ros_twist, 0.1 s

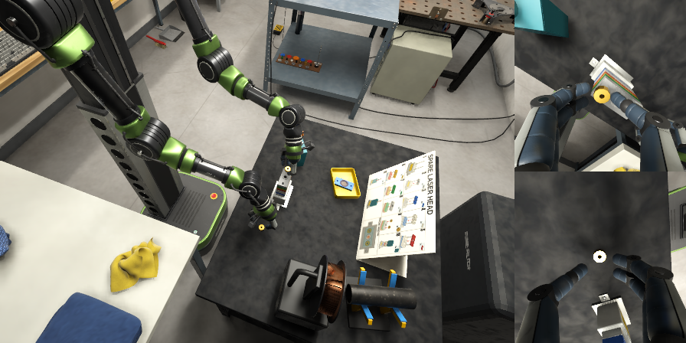R 573 -185 62, -3 0 -100, -96 26 3, 36, tips 0 -27 146, 12 26 146, -12 26 146. L 600 30 169, -4 3 -100, 53 -85 -5, 29, tips 0 24 145, 12 -23 146, -12 -23 146. Base. Camera 664 -604 1054, -16 53 -83, 94 34 4

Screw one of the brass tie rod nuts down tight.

right_twist: {linear: {x: 0.000, y: 0.000, z: 0.000}, angular: {x: 0.00, y: 0.00, z: 0.00}}
right_gripper: {position: 0.036}
right_thumb: {thumb_x: 0.000, thumb_y: 0.000, thumb_z: 0.000}
right_index: {index_x: 0.000, index_y: 0.000, index_z: 0.000}
right_middle: {middle_x: 0.000, middle_y: 0.000, middle_z: 0.000}
left_twist: {linear: {x: 0.002, y: -0.007, z: -0.015}, angular: {x: -0.03, y: 0.00, z: 0.94}}
left_gripper: {position: 0.029}
left_thumb: {thumb_x: 0.000, thumb_y: 0.000, thumb_z: 0.000}
left_index: {index_x: 0.000, index_y: 0.000, index_z: 0.000}
left_middle: {middle_x: 0.000, middle_y: 0.000, middle_z: 0.000}
cmd_vel: {linear: {x: 0.000, y: 0.000}, angular: {z: 0.00}}
